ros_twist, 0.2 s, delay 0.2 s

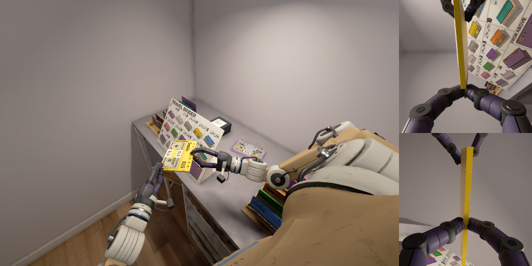R 400 -299 232, 84 54 2, 3 -7 100, 0, tips 0 -8 144, 0 7 146. L 430 -173 230, 65 -76 -2, -5 -1 -100, 0, tips 0 6 145, 0 -6 146. Base. Head -40 39. Camera 79 -59 670, 59 -50 -63, -65 -76 0

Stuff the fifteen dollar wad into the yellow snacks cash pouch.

right_twist: {linear: {x: 0.002, y: -0.002, z: 0.000}, angular: {x: 0.00, y: 0.00, z: 0.00}}
right_gripper: {position: 0.000}
right_thumb: {thumb_x: 0.000, thumb_y: 0.000, thumb_z: 0.000}
right_index: {index_x: 0.000, index_y: 0.000, index_z: 0.000}
left_twist: {linear: {x: 0.000, y: 0.000, z: 0.000}, angular: {x: 0.00, y: 0.00, z: 0.00}}
left_gripper: {position: 0.000}
left_thumb: {thumb_x: 0.000, thumb_y: 0.033, thumb_z: 0.025}
left_index: {index_x: 0.000, index_y: -0.045, index_z: 0.050}
cmd_vel: {linear: {x: 0.000, y: 0.000}, angular: {z: 0.00}}
head: {pan: 0.00, tilt: 0.00}
